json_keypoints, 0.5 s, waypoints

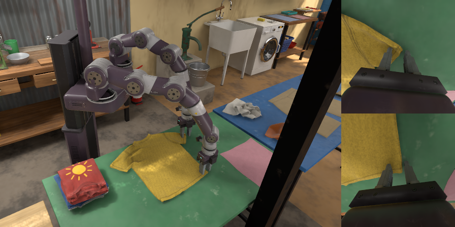R 561 -237 819, 0 0 -100, 76 65 0, 34. L 461 37 818, 1 -1 -100, 90 44 1, 34. Base. Camera 384 -1118 1709, -1 84 -55, 100 5 6
{"right": {"points": [560.4, -237.7, 938.5, 540.1, -254.6, 818.4, 581.0, -219.8, 818.6]}, "left": {"points": [459.4, 38.4, 938.5, 484.8, 49.3, 818.6, 436.6, 25.6, 818.3]}, "base": [0.0, 0.0, 0.000]}

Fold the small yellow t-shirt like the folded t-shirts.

{"right": {"points": [560.9, -237.3, 933.3, 540.6, -254.2, 813.3, 581.5, -219.4, 813.4]}, "left": {"points": [459.1, 37.9, 934.2, 484.6, 48.8, 814.4, 436.3, 25.1, 814.0]}}
